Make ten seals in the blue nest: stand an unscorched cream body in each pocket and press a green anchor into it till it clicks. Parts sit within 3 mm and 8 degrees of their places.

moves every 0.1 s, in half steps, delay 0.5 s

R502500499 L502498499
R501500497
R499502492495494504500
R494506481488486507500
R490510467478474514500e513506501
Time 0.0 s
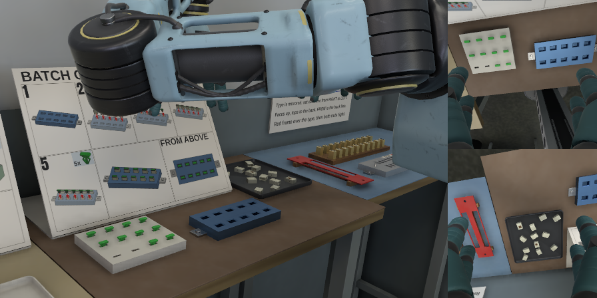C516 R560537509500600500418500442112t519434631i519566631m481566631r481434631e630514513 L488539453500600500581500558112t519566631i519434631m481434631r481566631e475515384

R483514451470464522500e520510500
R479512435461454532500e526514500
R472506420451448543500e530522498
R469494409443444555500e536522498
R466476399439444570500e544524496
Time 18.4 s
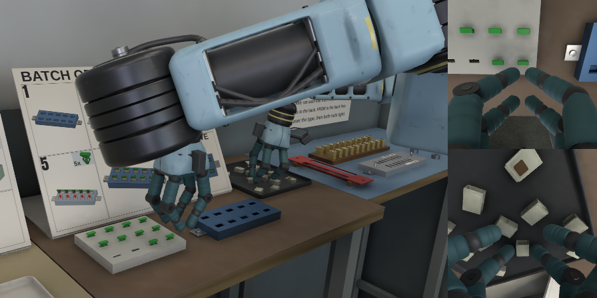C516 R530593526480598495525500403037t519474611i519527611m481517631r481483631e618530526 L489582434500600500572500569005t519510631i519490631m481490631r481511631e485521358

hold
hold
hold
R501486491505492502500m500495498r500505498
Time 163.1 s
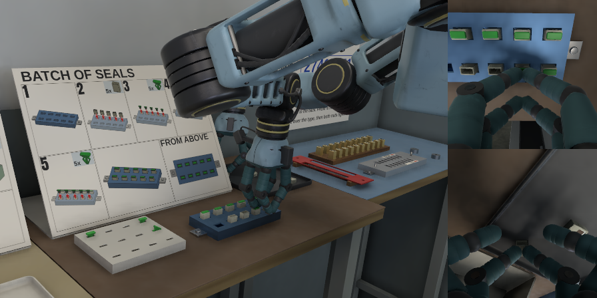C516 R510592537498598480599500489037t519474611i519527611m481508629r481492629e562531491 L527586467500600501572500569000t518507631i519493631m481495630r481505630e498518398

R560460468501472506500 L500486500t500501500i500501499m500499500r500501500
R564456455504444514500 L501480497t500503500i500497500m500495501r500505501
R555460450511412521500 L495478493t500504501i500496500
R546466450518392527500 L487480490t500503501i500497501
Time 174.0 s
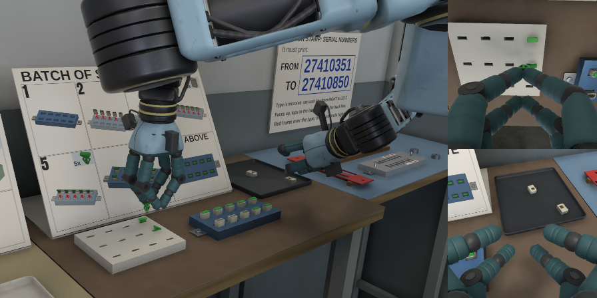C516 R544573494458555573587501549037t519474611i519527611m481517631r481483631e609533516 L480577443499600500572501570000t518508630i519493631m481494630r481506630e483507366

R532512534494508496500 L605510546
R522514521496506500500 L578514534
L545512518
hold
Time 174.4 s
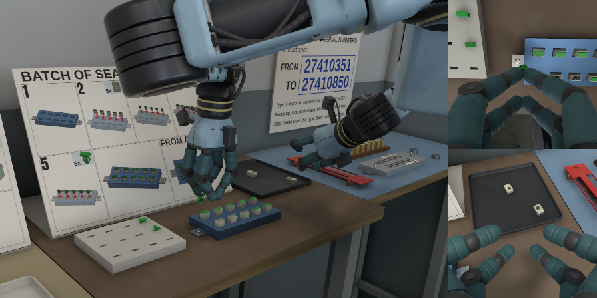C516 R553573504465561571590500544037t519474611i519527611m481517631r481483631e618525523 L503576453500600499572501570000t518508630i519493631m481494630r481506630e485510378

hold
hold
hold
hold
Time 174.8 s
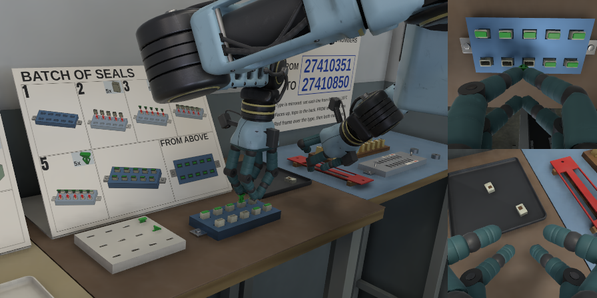C516 R558575510469564570592500540037t519474611i519527611m481517631r481483631e624518526 L521578462499600499572501569000t518508630i519493631m481494630r481506630e492514392

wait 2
R498498494 L500500496
hold
L500500496
hold
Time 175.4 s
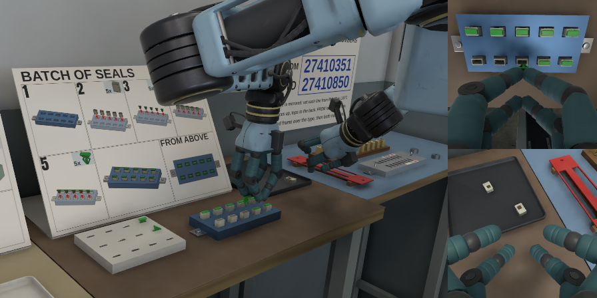C516 R558576510469564570592500540037t519474611i519527611m481517631r481483631e624518526 L521578462500600499572501569000t518508630i519493631m481494630r481506630e492514392

hold
L498508496502500499500
L498516496
L498520496
L500516496
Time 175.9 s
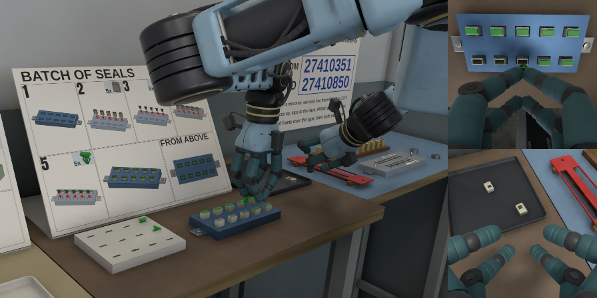C516 R558575510469564570592500540037t519474611i519527611m481517631r481483631e624518525 L521578462500600499572501569000t518508630i519493631m481494630r481506630e492514392

L501512497
L501510497
L499510498
L499510498
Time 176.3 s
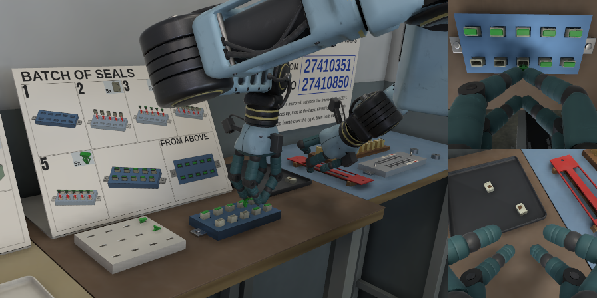C516 R558575510469564570592500540037t519474611i519527611m481517631r481483631e624518525 L521580462500600500572500569000t518508630i519493631m481494630r481506630e492515391

hold
hold
hold
L501496497
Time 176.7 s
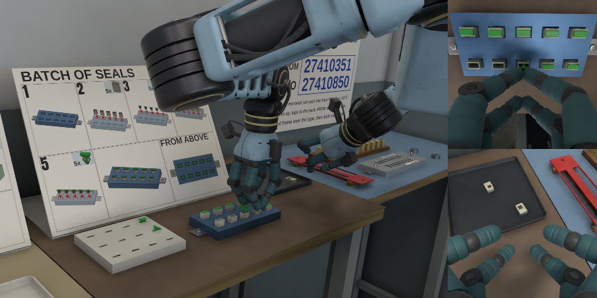C516 R558575510469564570592500540037t519474611i519527611m481517631r481483631e624518525 L521583462500600500572500569000t518508630i519493631m481494630r481506630e492516391

L501492497
L501484497
L501480497
L501484497
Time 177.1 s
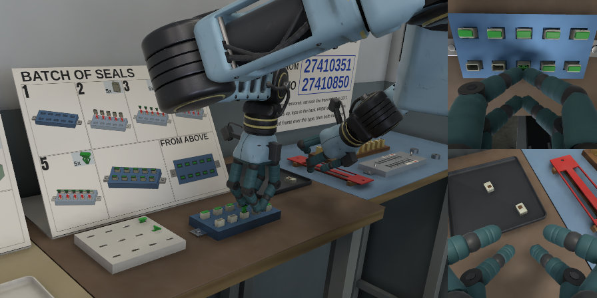C516 R558575510469564570592500540037t519474611i519527611m481517631r481483631e624518525 L521583462500600500572500569000t518508630i519493631m481494630r481506630e493516391

hold
hold
L501498497
hold
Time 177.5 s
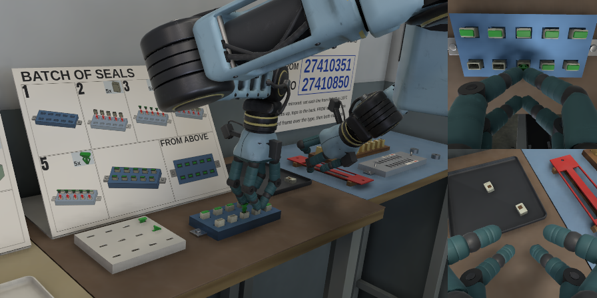C516 R558575510469564570592500540037t519474611i519527611m481517631r481483631e624518525 L521582462500600500572500569000t518508630i519493631m481494630r481506630e492516391

hold
L502500495
L502502495
L502506495
L503508497
L501510497
L501510497
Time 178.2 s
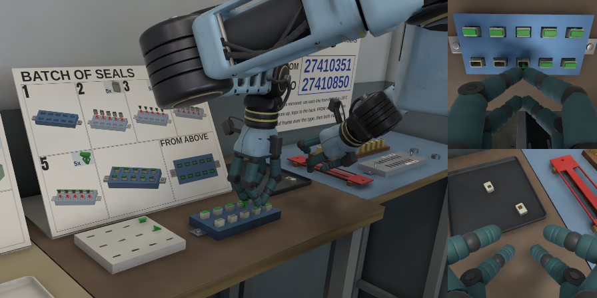C516 R558575510469564570592500540037t519474611i519527611m481517631r481483631e624518525 L521580462500600500572500569000t518508630i519493631m481494630r481506630e492515391

L501510497
L501510497
hold
hold
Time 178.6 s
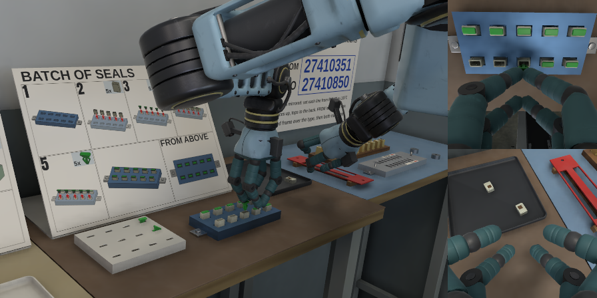C516 R558575510469564570592500540037t519474611i519527611m481517631r481483631e624518525 L521582461500600500572500569000t518508630i519493631m481494630r481506630e492515391

L501502497
hold
hold
L501496497
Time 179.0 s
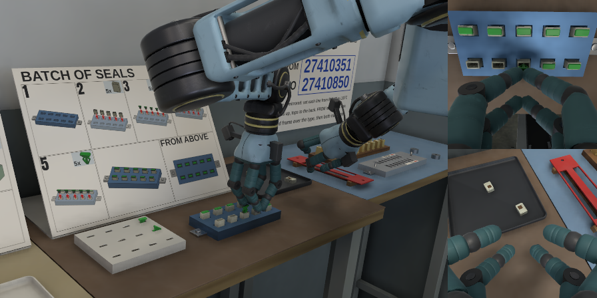C516 R558575510469564570592500540037t519474611i519527611m481517631r481483631e624518525 L521583461500600500572500569000t518508630i519493631m481494630r481506630e493516391

L501492497
L501484497
L501480497
L501484497
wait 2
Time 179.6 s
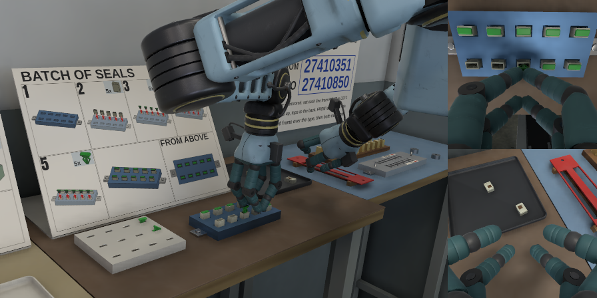C516 R558575510469564570592500540037t519474611i519527611m481517631r481483631e624518525 L521583461500600500572500569000t518508630i519493631m481494630r481506630e493516391

hold
L499500498
L499502498
L499506498
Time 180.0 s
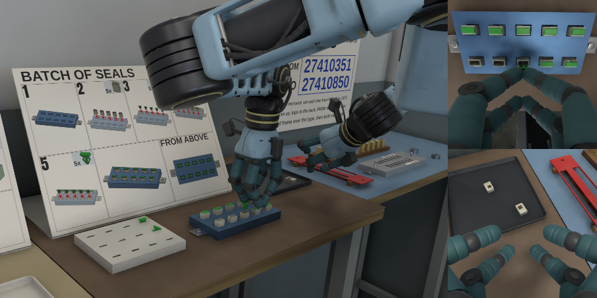C516 R558575510469564570592500540037t519474611i519527611m481517631r481483631e624518525 L521581461500600500572500569000t518508630i519493631m481494630r481506630e492515391

L499508498
L499510498
L500508500
L501510497
L501510497
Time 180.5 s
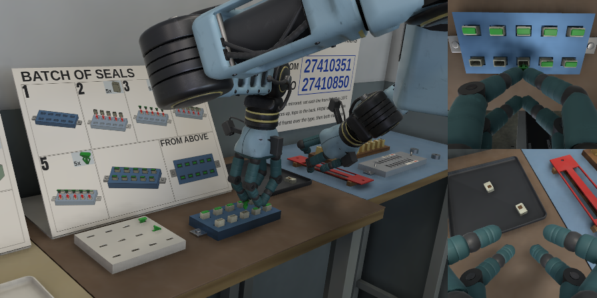C516 R558575510469564570592500540037t519474611i519527611m481517631r481483631e624518525 L521581461500600500572500569000t518508630i519493631m481494630r481506630e492515391

hold
hold
hold
hold
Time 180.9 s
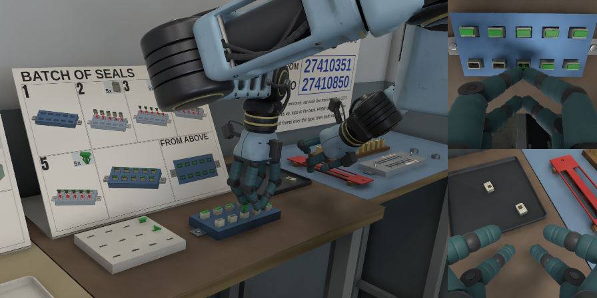C516 R558575510469564570592500540037t519474611i519527611m481517631r481483631e624518525 L521583462500600500572500569000t518508630i519493631m481494630r481506630e492515391

L501508497500502500500
L503516497
L503520497
L501518497
L499512498501500502500
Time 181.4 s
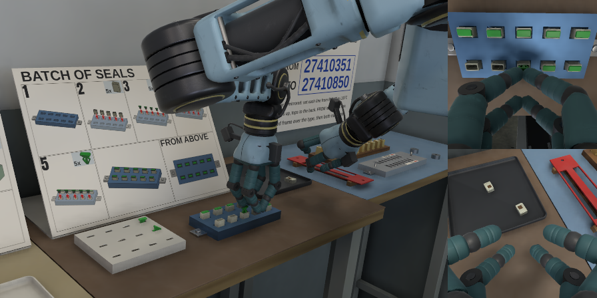C516 R558575510469564570592500540037t519474611i519527611m481517631r481483631e624518525 L521584461500600500572500569000t518508630i519493631m481494630r481506630e493516391

hold
hold
hold
L501500497t500493497i500511494m500509495r500490495
